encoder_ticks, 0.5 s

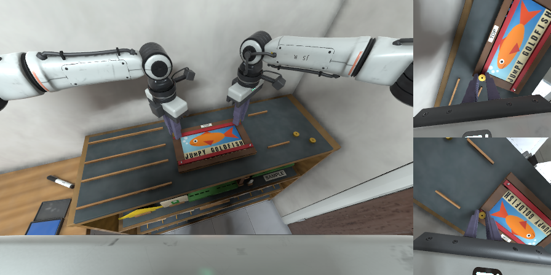R joints 93 22 -103 75 -84 79 5, 542 -122 48, 0 0 -100, -72 69 0, 19. L joints 89 29 -97 93 89 -82 22, 477 111 49, 0 0 -100, -67 -74 0, 20. Torso joints 320. Base. Head 0 54. Camera 143 0 487, 58 0 -81, 0 -100 0
3104,2301,873,2900,1088,2947,2111,19,3064,2373,943,3106,3064,1110,2298,20,320,0,0,2048,2048,2666

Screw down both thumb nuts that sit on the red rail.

3108,2299,861,2895,1098,2937,2872,17,3056,2377,950,3110,3053,1108,1538,17,322,0,0,2048,2046,2665
